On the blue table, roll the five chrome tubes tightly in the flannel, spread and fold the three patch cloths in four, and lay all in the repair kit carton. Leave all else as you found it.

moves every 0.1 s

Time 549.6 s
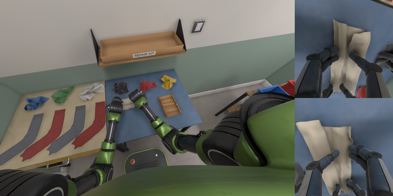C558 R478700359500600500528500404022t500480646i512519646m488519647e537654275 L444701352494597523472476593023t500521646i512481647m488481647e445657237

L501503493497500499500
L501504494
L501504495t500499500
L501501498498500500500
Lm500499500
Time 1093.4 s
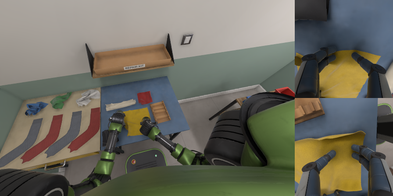C558 R500721316501600498509498400038t500471646i512527647m488527646e569652247 L448721330500600499472501596038t500528645i512473646m488473646e445654228

R512500502
R512500502t500501499
R511500502
R511500502
R511500501
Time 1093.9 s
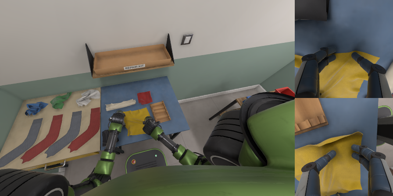C558 R505721317500600498509498400038t500472645i512527647m488527646e570651244 L448721330500600499472501596038t500528645i512473646m488473646e445654228

R512500501
R512499502
R508496502
R504493502 Lt500502501
R501488503t500501500
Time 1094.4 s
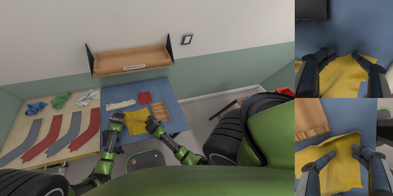C558 R508720318500600498509498400038t500472645i512527647m488527646e571651242 L448721330500600499472501596038t500528645i512473646m488473646e445654228

R500484504
R499480505t500501501
R499479505
R499482505
R499487503
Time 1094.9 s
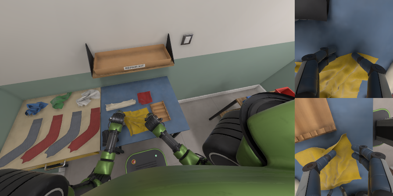C558 R508712320501600498509498400038t500472646i512527647m488527646e570651242 L448721330500600499472501596038t500528646i512473646m488473646e445654228

R499492502
hold
Rt500499499
Lt500501500
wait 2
R498497504501499500500 L500497499
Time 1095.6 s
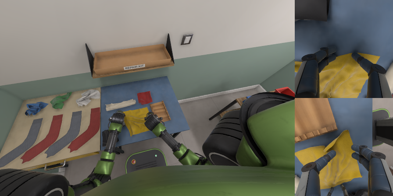C558 R508710321501600498509498400038t500472645i512527647m488527646e569651243 L448721330500600499472501596038t500528646i512473646m488473646e445654228

R496494509 L500493499
R493491518501498501500 L500487499
R491491525502497501500 L501483498t500499500
R489494532502497501500 L507481492500499500500
R488498534501497500500 L515482485500497500500
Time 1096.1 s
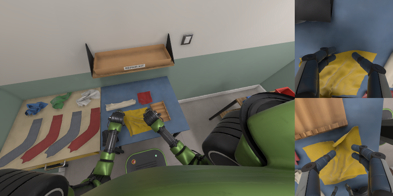C558 R505708328500600500512500401038t500472645i512527647m488527646e564653247 L448717329500600499472501596038t500529646i512473646m488473646e445654227

R489500534500497500500 L523485478501496500500
R490502532 L528489474501496500500
R490503531500498500500 L529494472500496500500
R489506532500498500500 L528498471500496500500
R489509533500497500500 L525502472499496499500
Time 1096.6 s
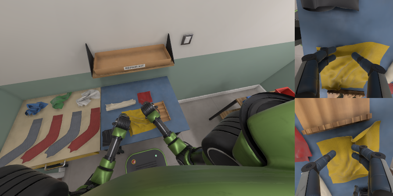C558 R500709344500600499516499401038t500472645i512527647m488527646e554654258 L460712318500600500466500594038t500528646i512473646m488473646e441653219

R489512531500497500500 L522505474499496499500
R491512524500498500500 L517507480499496499500
R493510517500498500500 L513507485
L507504491
R499502503
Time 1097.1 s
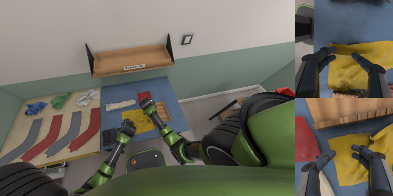C559 R494718350500600498518498402038t500472645i512527647m488527646e545658262 L465718306500600499462501593038t500528646i512473646m488473646e434656213

L501500498
hold
hold
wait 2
R501500499 L502500500
R501501500 L504501502
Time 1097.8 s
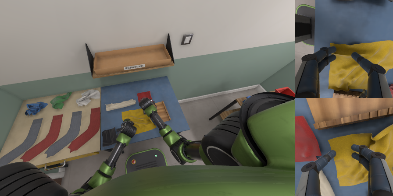C559 R494718350500600499518499402038t500472645i512527647m488527646e545658262 L465718306501600499462501593038t500528646i512473646m488473646e434656213

R501503500 L506502503
R501504500 L507504505
R501505500 L509505506
R502506499 L509506506
R502508499 L508508505
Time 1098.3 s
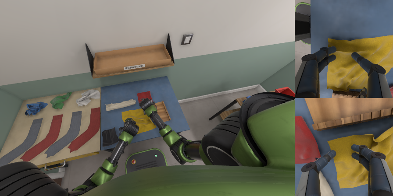C559 R495720351500600499518499402038t500472645i512527647m488527646e545658262 L468721309501600499462502593038t500528646i512473646m488473646e435657216

R502510499 L506510504
R501510499 L503511502
R500510499 L501511500
R500509499 L500509499
R500506499 L500506499
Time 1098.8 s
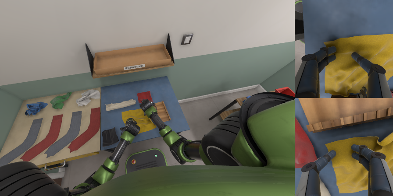C559 R495725351500600499518499402038t500472645i512527647m488527646e545658262 L469725310501600499462501593037t500528646i512473646m488473646e436657218

R500503499 L499503498
L498503497499500500500
Rt500500501 L496503495499501500500t500501500
L493503493
L490503491499502500500
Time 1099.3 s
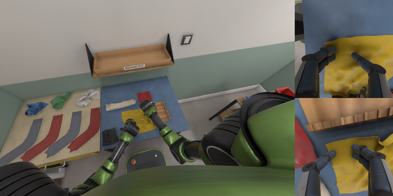C558 R497721355500600499519499402037t500472645i512527647m488527646e548654267 L470721313501600499462501593037t500528645i512473646m488473646e439653221

L489502489499502500500
L488502489499502500500i500499500
L489502489499502500500
L488502490499502500500
L489502490499502500500
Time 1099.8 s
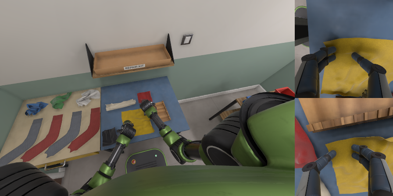C558 R497721355500600499519499402037t500472646i512527647m488527646e548654267 L466721309501600499465501594038t500528645i512473646m488473646e437652216

L488502490499502500500t500501501
Rt500499500 L489502490499502500500
L489502491500502500500
L490503491500502500500
L492503492
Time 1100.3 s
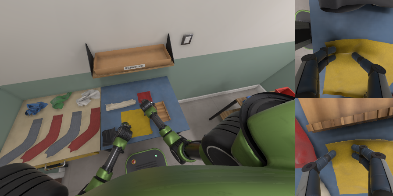C558 R497721355500600499519499402038t500472645i512527647m488527646e548654267 L462721306501600499468501595038t500528646i512473646m488473646e436651210

L494502494499501500500
L496501495
L498498497
L499493498
L499487499
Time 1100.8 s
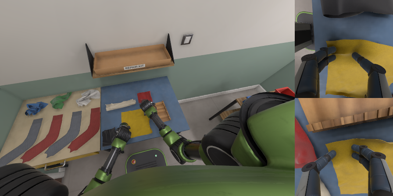C558 R497721355500600499519499402038t500472645i512527647m488527646e548654267 L461720305501600499469502595039t500529646i512473646m488473646e436651209

L500483499
L500481499
L501484499t500499499
Rt500499501 L501488500
hold
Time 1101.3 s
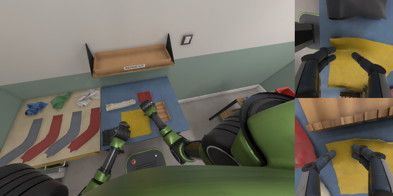C558 R497721355500600499519499402038t500472645i512527647m488527646e548654267 L461714305501600498469502595038t500528645i512473646m488473646e436650208

hold
L500499499
R500502499
hold
R500501499t500498500
R501497499 L499501500
R501492498 L499503500500501500500
R500485496t500499500 L498505500
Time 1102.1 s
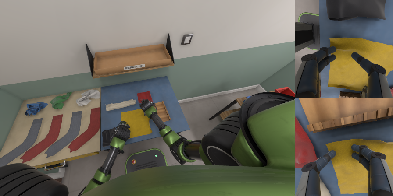C558 R497720355500600499519499402039t500471646i512527647m488527646e548654267 L460714305501600498469502595038t500528645i512473646m488473646e436650208

R500480493t500501500 L497507500500502500500
R499481484500501500500 L497506499
R499486476 L498506499
R500491469501501500500 L499505499
R500494467 L499504499
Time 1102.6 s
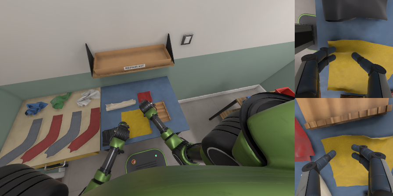C559 R494717344500600499517499402038t500472646i512527647m488527646e548658257 L457720301501600498472502596038t500528645i512473646m488473646e433654204

R501496466 L499503499
R502497467500501500500 L499503499
R503499467 L498504499
R505500467 L498505499
R506502467 L497505498
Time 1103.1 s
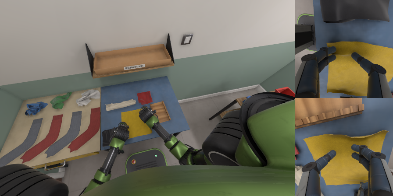C558 R497713333500600500517500402038t500472646i512527647m488527646e559654253 L458718305501600498471502596038t500528645i512473646m488473646e437650207

R506504467499501500500 L497505498
R506506468 L497505498
R506508469 L497506498
R506512474499501500500 L497506499
R506516480 L498505499
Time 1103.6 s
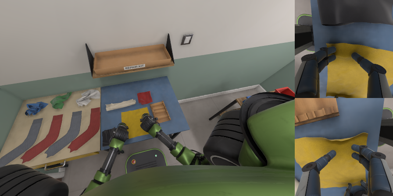C558 R500715320500600500516500401038t500472646i512527647m488527646e568652247 L457721304501600498471502596038t500528645i512473646m488473646e438650207

R505516489 L499504499
R504514496
R503509500 Lt500501501
R503505501
R504501501 Li500501500
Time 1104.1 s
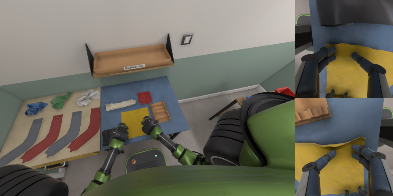C558 R502721318500600499516499401038t500472646i512527647m488527646e569652246 L457721305501600499471501596037t500527645i512473646m488473646e437650207

R507500501
R509499501 Lt500502501
R510500501
R511500502
R511500502
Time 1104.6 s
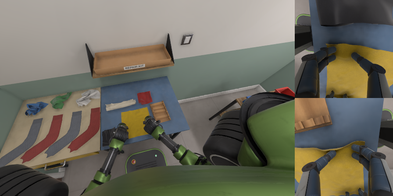C558 R505721318500600499516499401038t500472646i512527647m488527646e570651243 L457721305501600499471501596037t500527645i512473646m488473646e437650207

R511500503 Lt500502501
R510500503 Lt500503501
R510500502
R510500502
R509500501
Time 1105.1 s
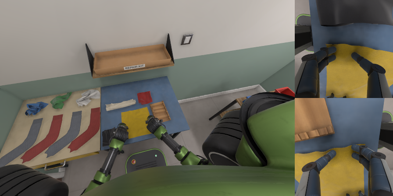C558 R510721319500600499516499401038t500472646i512527647m488527646e571651241 L457721305501600499471501596037t500527646i512473646m488473646e437650207

R507500501
R504501501
R502502501
L499503499t500503500
L499502499
R500497500 L499499499t500504500
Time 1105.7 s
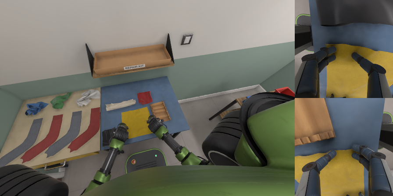C558 R512721320500600499516499401037t500472645i512527647m488527646e571650240 L457721305501600499471501596037t500528645i512473646m488473646e437650207

R500492500t500499500 L499494499t500503501
R499483500 L500486500
R497478501 L500480502
R493481508500498500500 L497483511t500495499i500503500m500503500
R489488517500497500500 L494489521500501501500t500497499i500499500m500500501
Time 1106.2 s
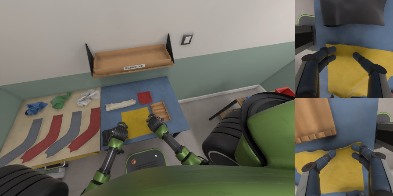C558 R511715321500600499516499401038t500472646i512527647m488527646e571650240 L456716305501600498471502596040t500530646i512474646m488473646e438650207

R487495525 L492495529i500499500m500500501
R488498528499498500500 L491497532500501500500m500499500
R488499527500498500500 L491498531
R490499524500498500500 L492499528
R492499518 L494499522
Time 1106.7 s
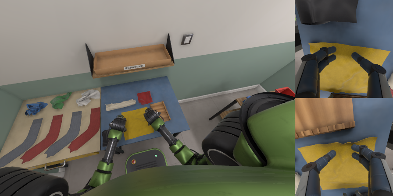C559 R503717327500600498519498402038t500472646i512527647m488527646e559657243 L450718314501600498473502596038t500528645i512473646m488473647e439657214

R494499513 L495499515
R497499507 L498499508
L499499503
hold
hold
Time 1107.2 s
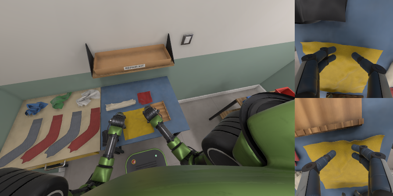C559 R502717331500600499520498402038t500472646i512527647m488527646e556657246 L449718319501600498473502596038t500528645i512473646m488473647e440657218

hold
R501504501500498500500 L501504498
R502508502500496500500 L502508497500501500500
R502512503 L502512497
R502514502 L501513498
R502514501 L500513499
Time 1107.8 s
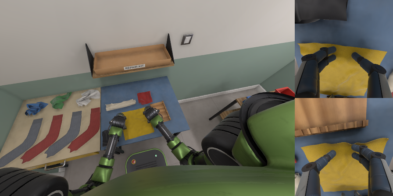C558 R504717336500600498524498403038t500472646i512527647m488527646e559654251 L452718322501600498473502596038t500528645i512473646m488473647e444654221

R502513501 L500511499
R502510500 L500509499
R501507500 L501506499
hold
Lt500501501
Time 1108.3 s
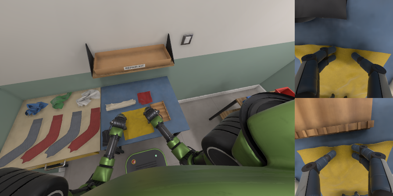C558 R505721337500600499524499403038t500472645i512527647m488527646e559654251 L452721322501600498473502596037t500527645i512473646m488473647e444654222

hold
hold
Rt500504500i500495500m500495500 Lt500496500i500504500m500505500
R501502499
Rt500504500i500495500 L500503498t500496500i500504500m500505500
Rt500504500i500495500m500495500 Lt500496500i500504500m500505500
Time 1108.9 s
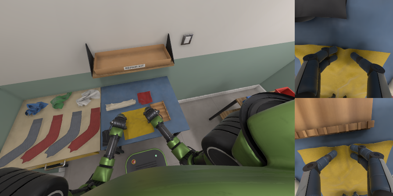C558 R505721337500600499524499403031t500475645i512523647m488523646e559654251 L452721323501600499473501596031t500525645i512476646m488477647e444654222

Rt500504500i500495500m500495500 Lt500496500i500504500m500505500
Rt500504500i500495500m500495500 Li500504500m500505500
Rt500504500i500495500m500495500 Lt500496500i500504500m500505500
Rt500504501i500495500m500495500 Lt500497501i500504500m500505500
Ri500495500m500495500 Lt500497501i500504500m500505500
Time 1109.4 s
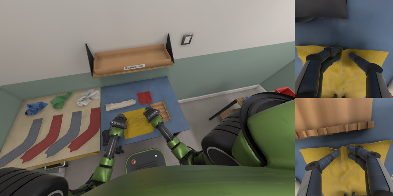C558 R505721337500600499524499403019t500480645i512516646m488516647e559654251 L452721322501600499473501596020t500520645i512482646m488484646e444654222

Rt500504500i500495500m500495500 Lt500497500i500504500m500505500
Rt500505500i500495500m500495500 Lt500496500i500504500m500505500
Rt500505500i500495500m500495500 Lt500496500i500504500m500505500
Rt500504500i500495500m500495500 Li500504500m500505500
Rt500504500i500495500m500495500 Lt500497500i500504500m500505500
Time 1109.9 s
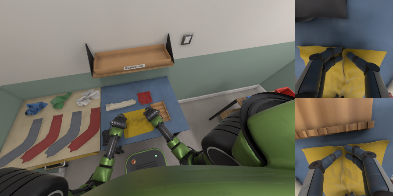C558 R505721337500600499524499403006t500487645i512509647m488509647e559654251 L452721322501600499473501596008t500515645i512487646m488491646e444654222

Rt500504500i500495500m500495500 Lt500497500i500504500m500505500
Ri500495500m500495500 Li500504500m500505500
Rt500504500i500495500m500495500 Lt500497501i500504500m500505500
Rt500499500i500495500m500494500 Lt500497501i500504500m500505500
Rt500506498i500495498m500495498 Lt500496500i500504500
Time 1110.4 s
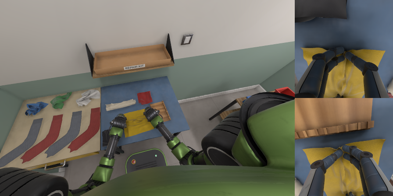C558 R505721337500600499524499403000t500489646i512504647m488504647e559654251 L452721323501600499473501596000t500512645i512493646m488497647e444654222

Rt500517492i500487493m500487493 Lt500498500i500504500
Rt500527485i500481488m500481488 Lt500501500i500505500
Rt500528484i500480488m500479488 Li500505500m500502499
Rt500527484 Lt500495498i500503499m500505498
Lt500484493i500509495m500513494
